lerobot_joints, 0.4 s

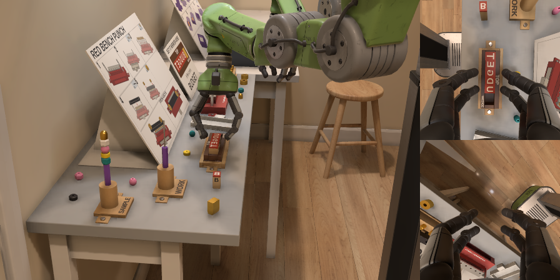R joints 74 -12 51 75 64 -153 -143, 188 -578 76, 0 0 -100, -67 74 0, 41, tips 18 -28 147, 18 29 147, -18 28 147, -18 -28 146. L joints -60 17 53 22 116 139 3, 343 -172 53, 1 35 -94, 100 -4 0, 40, tips 18 28 147, 18 -28 146, -18 -28 146, -18 28 147. Torso joints 699. Base. Camera 275 968 542, 7 -91 -40, -100 -7 0
{"right_j1.pos": 74.2, "right_j2.pos": -11.7, "right_j3.pos": 51.2, "right_j4.pos": 75.2, "right_j5.pos": 63.9, "right_j6.pos": -152.5, "right_j7.pos": -142.6, "right_grip.pos": 32, "right_thumb_x.pos": 18.4, "right_thumb_y.pos": -28.1, "right_thumb_z.pos": 147.0, "right_index_x.pos": 18.4, "right_index_y.pos": 28.7, "right_index_z.pos": 147.0, "right_middle_x.pos": -18.4, "right_middle_y.pos": 28.1, "right_middle_z.pos": 146.8, "right_ring_x.pos": -18.4, "right_ring_y.pos": -27.9, "right_ring_z.pos": 146.2, "left_j1.pos": -60.3, "left_j2.pos": 16.7, "left_j3.pos": 52.5, "left_j4.pos": 22.2, "left_j5.pos": 115.6, "left_j6.pos": 139.2, "left_j7.pos": 2.8, "left_grip.pos": 32, "left_thumb_x.pos": 18.4, "left_thumb_y.pos": 28.0, "left_thumb_z.pos": 146.7, "left_index_x.pos": 18.4, "left_index_y.pos": -28.3, "left_index_z.pos": 146.2, "left_middle_x.pos": -18.4, "left_middle_y.pos": -27.7, "left_middle_z.pos": 146.3, "left_ring_x.pos": -18.4, "left_ring_y.pos": 28.1, "left_ring_z.pos": 146.6, "t1.pos": 699.3, "forward.pos": 0.0, "left.pos": 0.0, "turn_left.pos": 0.0}

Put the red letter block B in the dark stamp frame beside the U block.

{"right_j1.pos": 74.2, "right_j2.pos": -11.7, "right_j3.pos": 51.2, "right_j4.pos": 75.2, "right_j5.pos": 64.0, "right_j6.pos": -152.6, "right_j7.pos": -142.6, "right_grip.pos": 32, "right_thumb_x.pos": 18.4, "right_thumb_y.pos": -28.6, "right_thumb_z.pos": 147.2, "right_index_x.pos": 18.4, "right_index_y.pos": 28.8, "right_index_z.pos": 147.0, "right_middle_x.pos": -18.4, "right_middle_y.pos": 28.2, "right_middle_z.pos": 146.5, "right_ring_x.pos": -18.4, "right_ring_y.pos": -28.7, "right_ring_z.pos": 146.4, "left_j1.pos": -60.2, "left_j2.pos": 14.3, "left_j3.pos": 58.4, "left_j4.pos": 20.5, "left_j5.pos": 112.9, "left_j6.pos": 142.0, "left_j7.pos": -1.5, "left_grip.pos": 32, "left_thumb_x.pos": 18.4, "left_thumb_y.pos": 27.7, "left_thumb_z.pos": 146.7, "left_index_x.pos": 18.4, "left_index_y.pos": -28.5, "left_index_z.pos": 146.1, "left_middle_x.pos": -18.4, "left_middle_y.pos": -27.8, "left_middle_z.pos": 146.2, "left_ring_x.pos": -18.4, "left_ring_y.pos": 28.2, "left_ring_z.pos": 146.5, "t1.pos": 699.3, "forward.pos": 0.1, "left.pos": -0.1, "turn_left.pos": 0.0}
